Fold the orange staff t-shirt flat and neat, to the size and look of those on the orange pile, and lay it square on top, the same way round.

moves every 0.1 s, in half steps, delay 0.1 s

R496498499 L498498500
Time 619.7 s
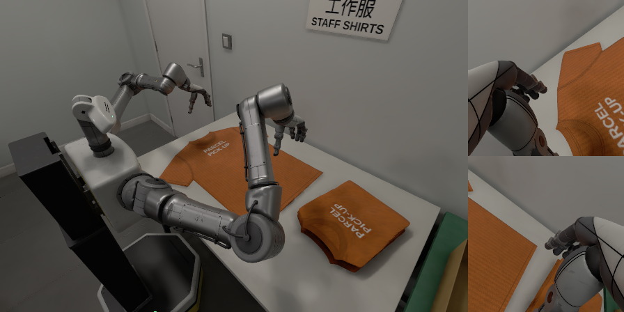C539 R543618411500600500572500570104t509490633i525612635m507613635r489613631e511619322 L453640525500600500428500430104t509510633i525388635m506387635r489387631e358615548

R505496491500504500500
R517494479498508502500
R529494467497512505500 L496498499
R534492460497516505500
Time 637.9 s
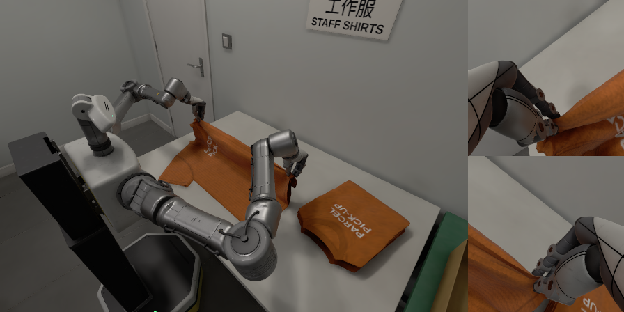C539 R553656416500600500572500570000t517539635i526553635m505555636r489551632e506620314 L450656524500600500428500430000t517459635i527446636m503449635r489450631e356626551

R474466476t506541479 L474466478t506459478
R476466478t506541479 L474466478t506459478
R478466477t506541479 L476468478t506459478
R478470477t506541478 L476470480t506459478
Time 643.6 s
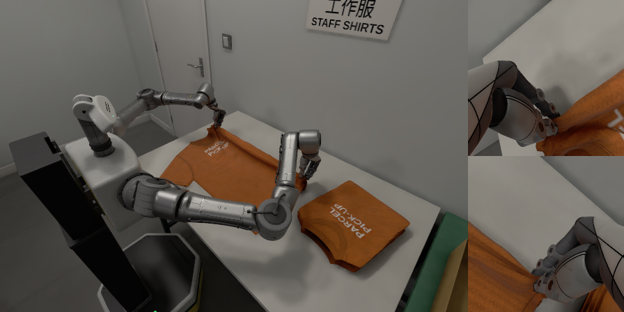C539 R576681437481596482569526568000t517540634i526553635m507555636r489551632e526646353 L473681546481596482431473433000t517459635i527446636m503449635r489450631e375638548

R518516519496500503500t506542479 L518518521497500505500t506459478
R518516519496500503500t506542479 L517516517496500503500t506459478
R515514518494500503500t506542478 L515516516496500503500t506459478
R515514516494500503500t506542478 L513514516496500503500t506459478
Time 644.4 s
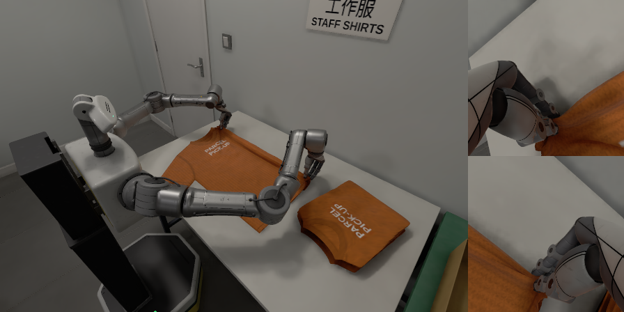C539 R583688444475594476567534566000t517541635i527554636m508555637r489551632e527649369 L480688553475594476433465435000t517459635i527446636m503449635r489450631e385641545

R510508510498500502500t506542478 L508508511498500502500t506459478
R510506510496500503500t506542478 L508506511499500504500t506459478
R508504511496500503500t506542478 L508506511498500502500t506459478
R506504509496500503500t506542478 L508506509498500502500t506459478
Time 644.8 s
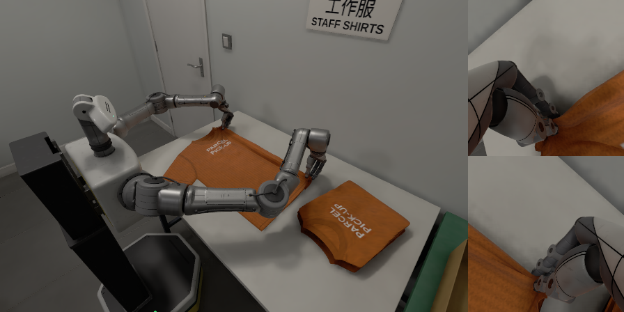C539 R586690447473593474566537565000t517541635i527554636m508555637r489551632e527649376 L482690555473593474434462435000t517459635i527446636m503449635r489450631e390642543

R505502507t506542478 L506504509496500503500t506459478
R505502507498500500500t506542478 L505504507t506459478
R505502507496500501500t506542478 L505504507498500502500t506459478
R503502508496500503500t506542478 L503502508t506459478
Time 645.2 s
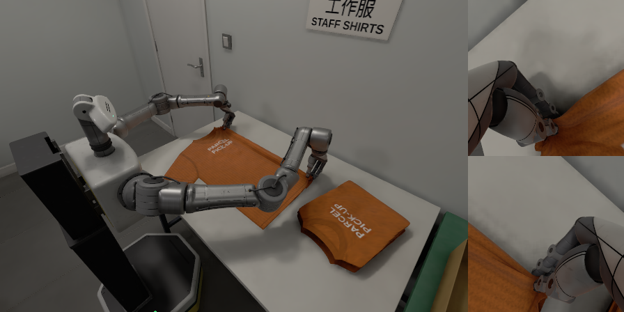C539 R587691449471592472566540564000t517541635i527554636m508555637r489551632e527648381 L484692557471591472435459436000t517459635i527446636m503449635r489450631e393642542

R503500506t506542478 L503500506498500502500t506459478
R501500504t506542478 L503500504t506459478
R500498500500500500500t506542478 Lt506459478
Rt506542478 Lt506459478
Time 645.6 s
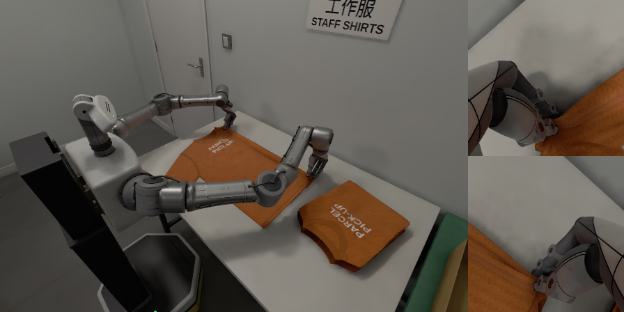C539 R589692450470591471565542563000t517541635i527554636m508555637r489551632e527648385 L486692559469591471435458437000t517459635i527446636m503449635r489450631e396642540

Rt506542478 Lt506459478
Rt506542478 Lt506459478
Rt506542478 Lt506459478
Rt506542478 Lt506459478
Rt506542478 Lt506459478
Rt506542478 Lt506459478
Rt506542478 Lt506459478
Rt505538480i493479489m498486492r500502500 Lt505462480i492522489m502509494r500497500
Rt502520491i497495497m499498496r500509500 Lt502480491i496507496m503497498r499489501
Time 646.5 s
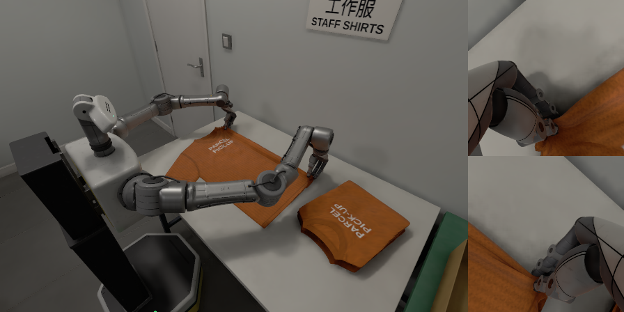C539 R589692450470591471565542563000t517541635i527554636m508555637r489551632e527647386 L486692559469591471435458437000t517459635i527446636m503449635r489450631e396642540

R498498500t499496498i499512500m500511498r500520500 L498498500500500498500t499505498i499487501m502484501r500480501
R498496502502500498500t498485500i500519501m502516500r500522501 L498498500502500498500t497516500i499480500m501482501r500480501
Rt497482501i499520500m502517500r500514500 L498498500501500496500t497520501i499480500m501483501r500490499
R496496501503500495500t498485501i499513499m501513500r500508500 L498496500501500496500t498514501i499487499m501488500r500492499
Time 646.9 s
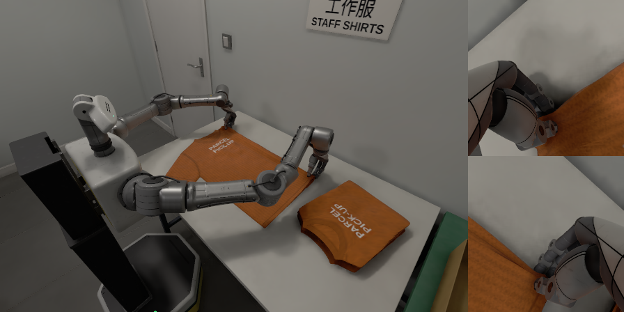C539 R589692450470591471565541563010t517538633i526564636m506564635r489568632e527648386 L486692559470591471435459436009t517461633i526436636m506436635r489432632e396642540

Rt499495500i499504499m501506500 L498496500502500498500t499504500i499497499m501494500
R498498498502500498500t500501500i500499499r500502500 L498498500504500497500
R498498500502500498500t500502500
L498498500502500498500
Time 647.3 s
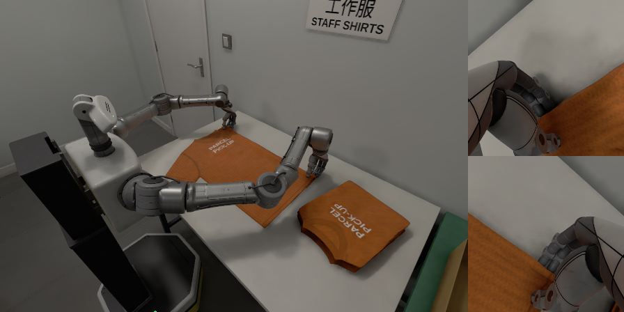C539 R589692450472592473566539564034t514525634i525576635m507575635r489576632e527648384 L486692559472592473434461436033t515474634i525424635m507425635r489425631e395642541

R498496502504500497500 L500496502502500498500
R503494506506500497500 L503496506503500495500
R506494509505500495500 L506496509505500493500
R508494511505500493500 L508494511507500493500
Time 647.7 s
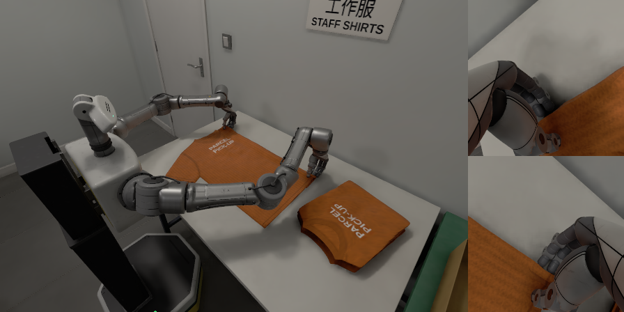C539 R590692451474593475567536565033t515526634i525575635m507575635r489576632e527648383 L487692560474593474433463435033t515474634i524425635m507425635r489424631e394642541

R508492513507500491500 L510494510507500493500
R510490512509500490500 L510492510509500490500
R510488512510500490500 L510488510509500490500
R508484511510500490500 L510486512510500488500
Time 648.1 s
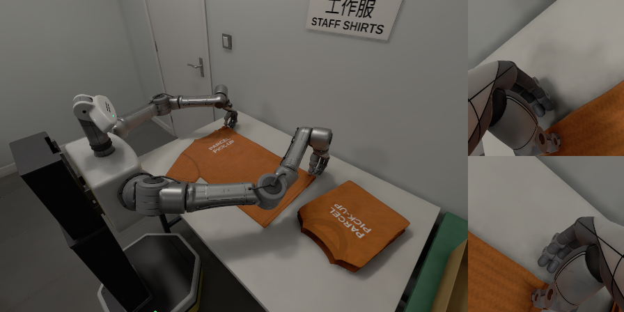C539 R593691454479595479569530566033t515526634i525575635m507575635r489576632e527649383 L490691562479595479431470434033t515474634i524425635m507425635r489424631e394643541

R508482511510500488500 L508484511510500488500
R508480509510500488500 L506482511510500488500
R505480507510500488500 L506480509510498490500
R505478505510500490500 L505478507510498488500e492494503
